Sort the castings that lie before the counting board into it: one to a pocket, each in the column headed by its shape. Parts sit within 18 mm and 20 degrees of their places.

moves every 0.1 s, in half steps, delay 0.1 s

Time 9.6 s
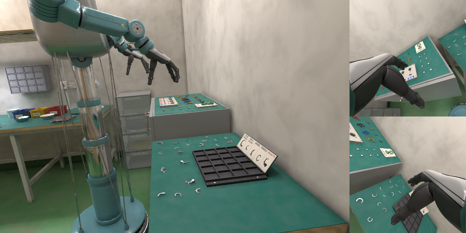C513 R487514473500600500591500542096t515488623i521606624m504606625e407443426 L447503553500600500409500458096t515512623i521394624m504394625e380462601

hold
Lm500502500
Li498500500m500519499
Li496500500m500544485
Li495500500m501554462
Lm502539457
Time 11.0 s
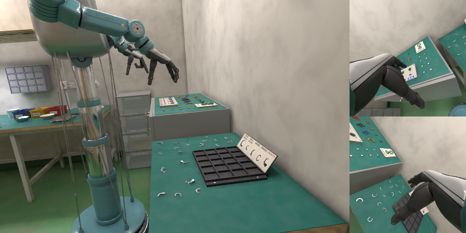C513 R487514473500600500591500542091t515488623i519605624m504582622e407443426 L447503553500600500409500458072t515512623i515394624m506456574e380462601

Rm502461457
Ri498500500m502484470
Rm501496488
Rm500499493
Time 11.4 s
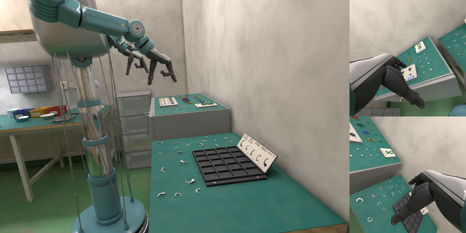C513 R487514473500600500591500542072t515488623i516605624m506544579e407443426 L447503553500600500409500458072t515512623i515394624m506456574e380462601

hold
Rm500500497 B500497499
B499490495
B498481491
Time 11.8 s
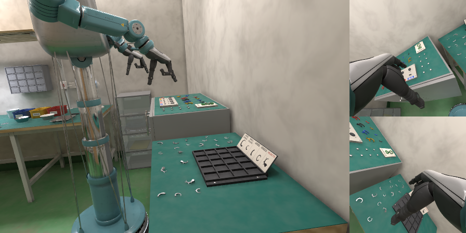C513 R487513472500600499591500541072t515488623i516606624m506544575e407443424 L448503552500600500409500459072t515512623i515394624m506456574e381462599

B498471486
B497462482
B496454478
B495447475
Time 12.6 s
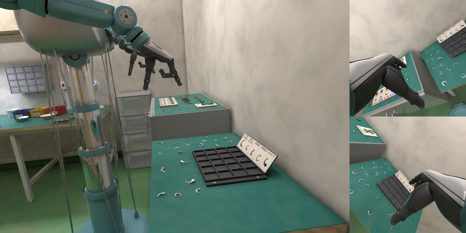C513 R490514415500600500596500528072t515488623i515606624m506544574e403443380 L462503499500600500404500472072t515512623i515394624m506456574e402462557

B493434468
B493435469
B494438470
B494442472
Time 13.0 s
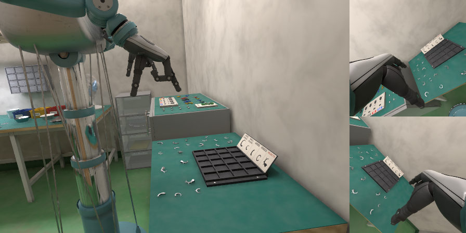C513 R486514377500600500598500518072t515488623i515606624m506544574e397443351 L468503464500600500402500482072t515512623i515394624m506456574e413462527

B495448475
B496454479
B497462482
B497471486
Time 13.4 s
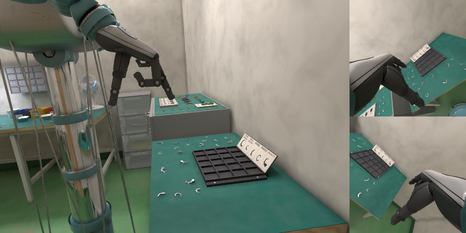C513 R482514350500600500599500512072t515488623i515606624m506544574e391443330 L469503438500600500401500489072t515512623i515394624m506456574e419462504

B498480490
B499490495
hold
hold
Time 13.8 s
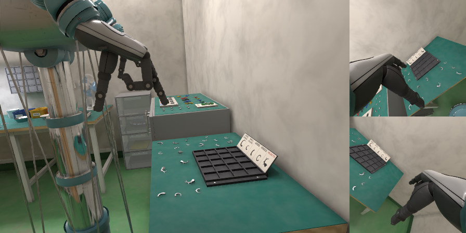C513 R480514342500600500600500510072t515488623i515606624m506544574e389443324 L469503431500600500400500490072t515512623i515394624m506456574e421462498

hold
hold
hold
hold
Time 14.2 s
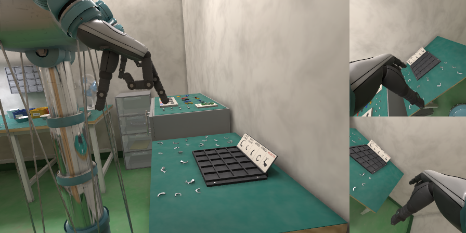C513 R480514343500600500600500510072t515488623i515606624m506544574e389443325 L469503431500600500400500490072t515512623i515394624m506456574e421462499

hold
hold
R506498510t500505501i500495501 L509500513t500495501i500505501
R515496519500502500500t500511501i500489501 L517500530t500489502i500511502
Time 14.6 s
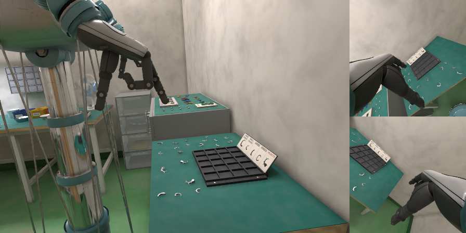C513 R481513344500600500600500510070t515489623i515604624m506544574e390444325 L470503432500600500400500490070t515511623i515396624m506456574e421462499

R526492533500504500500t500512501i500488501 L532500553t500488501i500512501
R534488545500506500500t500511499i500488495 L543500574t500489499i500513494
R538486552500506500500t500510494i500487487 L549500583500498500500t500490494i500511490
R541486552500506500500t500512486i500487483 L549500583t499489487i500511483e512480566
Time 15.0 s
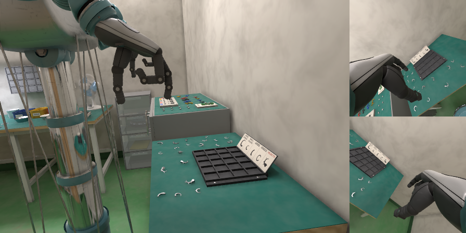C513 R487511352500600500600500506044t515505623i516585619m506544574e394450331 L478503446500600500401500490045t515495623i516415620m506456574e422460510

R540488551500506500500t501511484i501490488 L546500580t501489484i501510488e512476566
R540488551500506500500t501509488i501490495 L547500581t501491488i501510493e508474561
R538488552500506500500t501511494i501490499 L549500583500498500500t501489494i501510499e506474558
R539486553500506500500t500510498i501489500 L549500583t501490498i501511500
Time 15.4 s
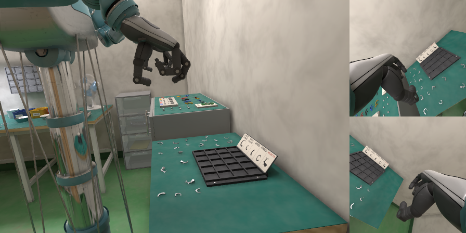C513 R496509363500600500600500501023t517519607i517570608m506544574e402457340 L487503463500600500401500489024t516481607i517428608m506456574e424454523

R540486551500506500500t501511500i501495500 L547500581t501489499
R540488551500508500500i501496500 L547500581500498500500i501506500
R538488552500508500500t501505500i500498500 L547500581t501495500
R538486552500506500500t499496499i500497499 L546500582t500499500i500501499
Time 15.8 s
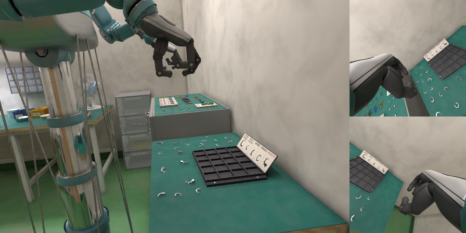C513 R504506374500600500600500496009t518530607i518564608m506544574e411461350 L497503481500600500401500488009t518470607i518437608m506456574e425449533

R539488549500506500500t500502497i501491496m500500498 L545500581t500500498i501506497m500500498
R536488546t500501500i500499500m500499500 L544500576t500502500i500501500m500500499e509470532
R527490535502504499500t500503499i500498499m500500499 L534500557500498500500t500499500m500500501e508476523
R518494524t500501501i499504502m500500501 L523500535t501493498i501505498m500500499
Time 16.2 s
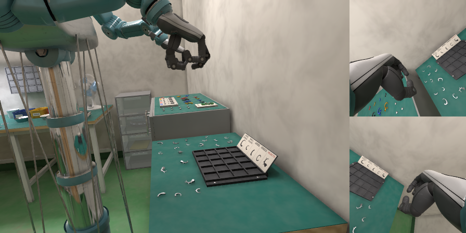C513 R511504383499600500600501493006t517531606i518560607m506543574e419463359 L506503496500600500401500488008t518471606i518439608m506456574e426443540

R509498511499502498500t500500501 L511500517t500498500i500499500m500500501
Lt500499501
R500500500500500500500
hold
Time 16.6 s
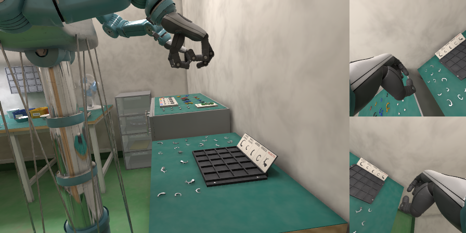C513 R512503385500600500600500492007t517531606i518563608m506543574e420463360 L507503498500600500401500487005t518467607i518438607m506456574e426442540

hold
R499502498 L499502498
R499508498e498510504 L499508498e493514497
R500518500e497520507 L500518500e491530494
R498528501e499530506 L498526501e490540492
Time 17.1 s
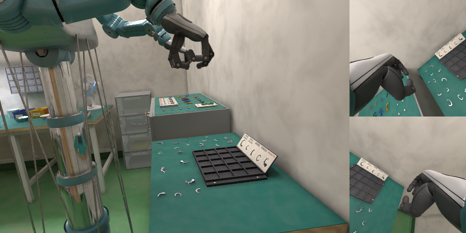C513 R512504385500600500600500492007t517531606i518563608m506543574e420465361 L507504498500600500401500487005t518467607i518438607m506456574e425445540

R500534500e499538506 L499534503e491546494
R500542500e499544506 L500542500e490554492
R500550500e497546507 L499550498e491558489
R500554500e497544507 L502554499e492556488
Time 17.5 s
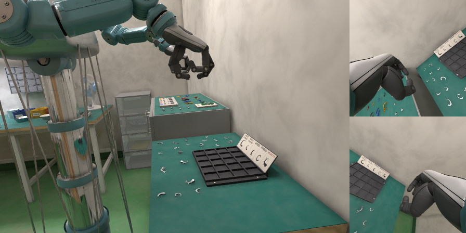C513 R512513385500600500600500492007t517531606i518563608m506543574e420474362 L507512498500600500401500487005t518467607i518438607m506456574e424456538

R500550500e497544507 L500552500e492552491
R500544500e498544504 L500544500e494550494
R500542500e499544503 L500542500e495550496
R500542500e499544503 L500542500e495550496
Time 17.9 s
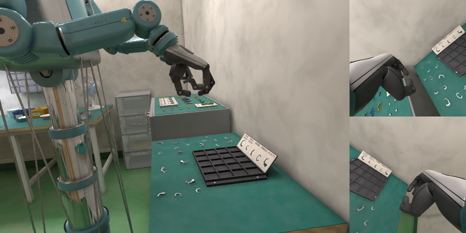C513 R512523385500600500600500492007t517531606i518563608m506543574e419483363 L507523498500600500401500487005t518467607i518438608m506456574e422467536

R500544500e499544503 L500544500e495550496
R500542500e499544503 L500542500e496548498
R500542500e499544503 L500542500e495548496
R500540500e499544503 L500542500e497548495
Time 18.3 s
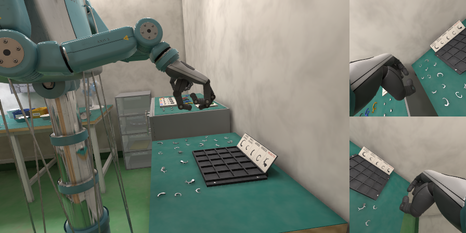C513 R512532385500600500600500492007t517531606i518563608m506543574e419492364 L507532498500600500401500487005t518467607i518438608m506456574e422477535

R500544500e499544503 L500544500e497548495
R500544500e499544503 L500542500e498548497
R500544500e499544503 L500544500e497548495
R500542500e501544502 L500542500e498548497
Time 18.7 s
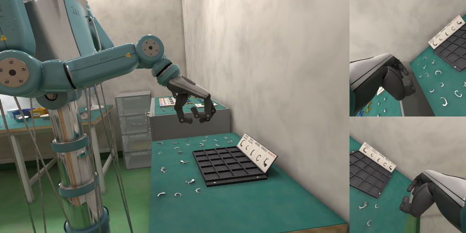C513 R512541385500600500600500492007t517531606i518563608m506543574e419502364 L507541498500600500401500487005t518467607i518438608m506456574e421488534

R500542500e501544502 L500542500e498548497
R500544500e499544503 L500544500e497548495
R500544500e500544504 L500546500e497548495
R500544500e500544504 L500544500e497548495
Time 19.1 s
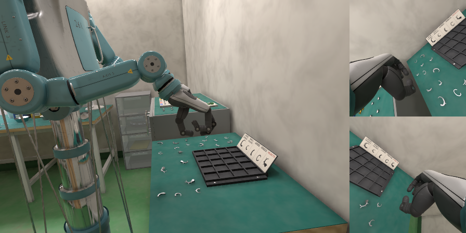C513 R512551385500600500600500492007t517531606i518563608m506543574e419511365 L507550498500600500401500487005t518467607i518438608m506456574e420498533

R500542500e499544503 L500542500e497548495
R500540500e501544502 L500540500e498548497
R500542500e499544503 L500542500e498550497
R500544500e500544504 L500544500e497550495
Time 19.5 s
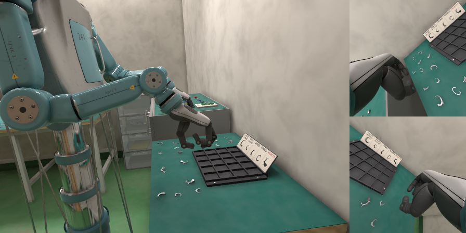C513 R512559385500600500600500492007t517531606i518563608m506543574e419520365 L507559498500600500401500487005t518467607i518438608m506456574e420508533

R500542500e500544504 L500542500e497550495
R500540500e500544504 L500542500e497550495
R500538500e500544504 L500538500e497550495
R500532500e502544503 L500530500e497548495
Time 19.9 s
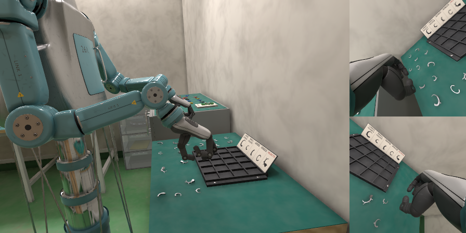C513 R512568385500600500600500492007t517531606i518563608m506543574e418530366 L507568498500600500401500487005t518467607i518438608m506456574e419519531

R500522500e502532503 L502520499e497538495
R500512500e500518504 L500512500e495524492
Le495510492
L500502500
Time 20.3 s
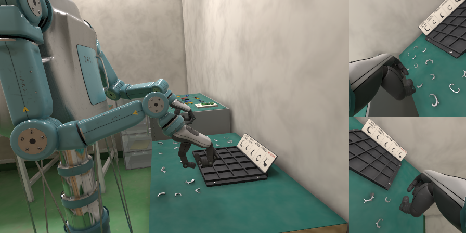C513 R512572385500600500600500492007t517531606i518563608m506543574e419534367 L507572498500600500401500487005t518467607i518438608m506456574e418524530

hold
hold
hold
hold
Le510486520
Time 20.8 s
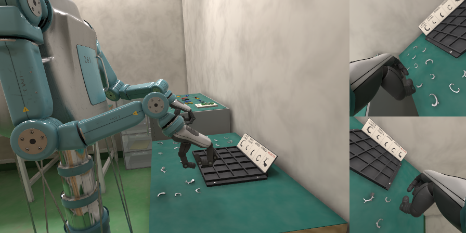C513 R512572385500600500600500492007t517531606i518563608m506543574e418534367 L507572498500600500401500487005t518467607i518438608m506456574e418524530

Le524468544
Le532456553
Le536454548
Le537452543
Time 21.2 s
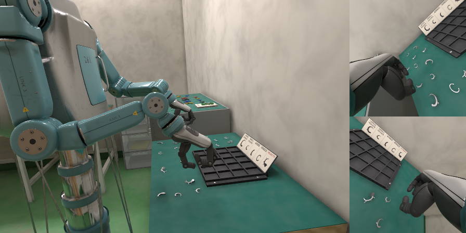C513 R512572385500600500600500492007t517531606i518563608m506543574e418534367 L507572498500600500401500487005t518467607i518438608m506456574e424516539

R500500500 Le538452537
L500500500e537450531
Le538452526
Le537452521
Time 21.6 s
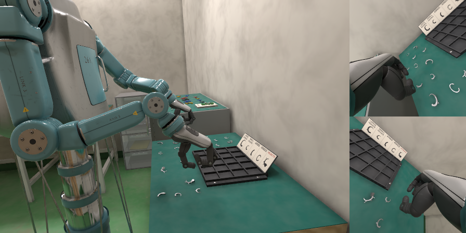C513 R512572385500600500600500492007t517531606i518563608m506543574e418534367 L507572498500600500401500487005t518467607i518438608m506456574e432506546

Le537452517
Le537452514
Le537454509
Le538454507
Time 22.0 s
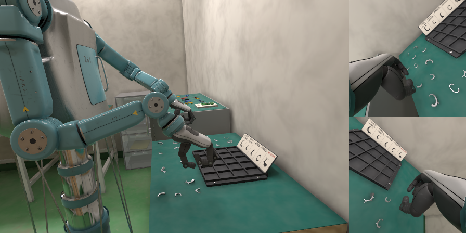C513 R512572385500600500600500492007t517531606i518563608m506543574e418534367 L507572498500600500401500487005t518467607i518438608m506456574e440497549

Le537452502
Le538454497
Le539452494
Le540452491
